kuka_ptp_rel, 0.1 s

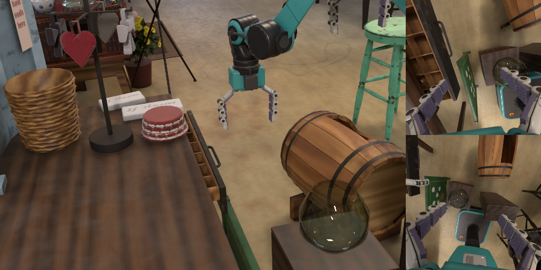R joints -28 41 109 0 90 28, 600 121 883, 0 0 -100, 0 -100 0, 116. L joints 22 58 138 0 90 -22, 607 413 667, 0 0 -100, 0 -100 0, 116. Torso joints 36. Camera -592 728 1285, 88 -14 -46, -20 -98 -9

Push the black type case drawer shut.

; hold
